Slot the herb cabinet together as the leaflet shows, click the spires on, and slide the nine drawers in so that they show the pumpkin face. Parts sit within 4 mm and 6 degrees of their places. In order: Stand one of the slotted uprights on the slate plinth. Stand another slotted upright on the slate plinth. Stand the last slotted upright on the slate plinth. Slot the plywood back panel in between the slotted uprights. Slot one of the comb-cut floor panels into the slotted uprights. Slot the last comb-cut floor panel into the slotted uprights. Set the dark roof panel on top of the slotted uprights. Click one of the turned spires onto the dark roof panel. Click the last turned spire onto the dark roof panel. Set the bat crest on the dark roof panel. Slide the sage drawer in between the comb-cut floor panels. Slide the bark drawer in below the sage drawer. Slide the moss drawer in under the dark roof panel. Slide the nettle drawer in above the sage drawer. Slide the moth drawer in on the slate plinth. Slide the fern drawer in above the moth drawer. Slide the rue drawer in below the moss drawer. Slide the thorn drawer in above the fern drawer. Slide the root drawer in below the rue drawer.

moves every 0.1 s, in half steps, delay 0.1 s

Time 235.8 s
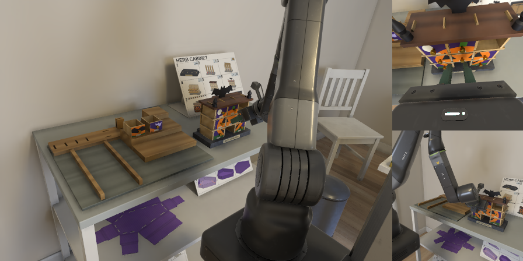C527 R545612496452564561579500562026e560491426

R422500427
R416500422
R416500422
R413500427
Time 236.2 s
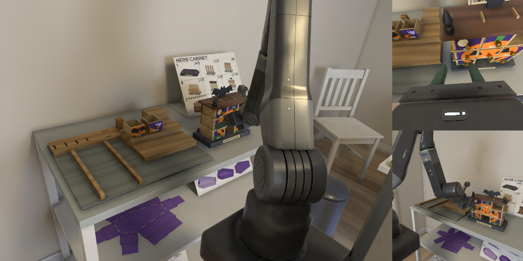C527 R529612482453564561579500562052e547488421

R409500436
R400502463
R394504492498500499500
R394508520
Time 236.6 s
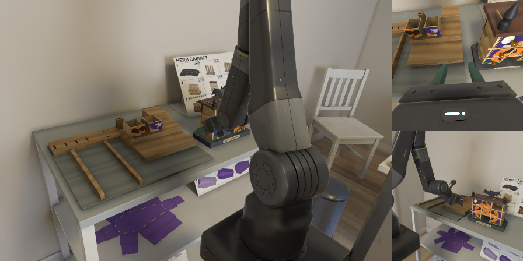C527 R510612469453563561579500562052e530486413

R394508537
R398506543
R403506541
R418504535
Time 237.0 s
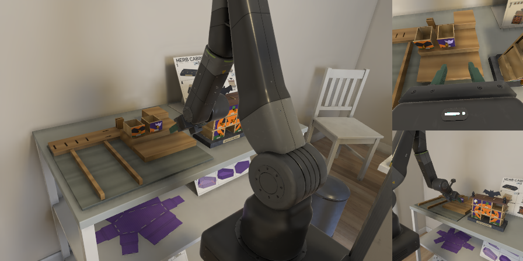C527 R487614476453564560579500562052e517489411

R440502526
R470500512
R492498503
hold
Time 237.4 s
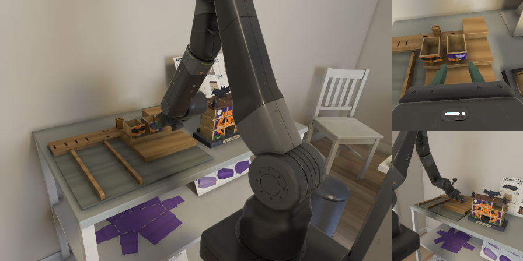C527 R474615482453564560579500562052e511492411

hold
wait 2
R503500499
hold
R503498499
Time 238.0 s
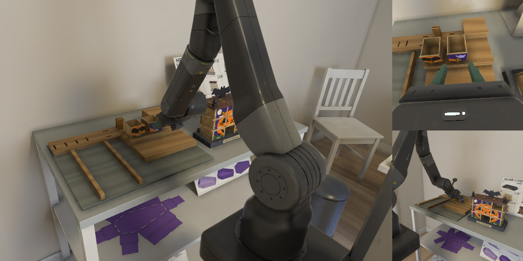C527 R473615482453564560579500562052e511492411

hold
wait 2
R494510508502500501470
R486520520
R481526524
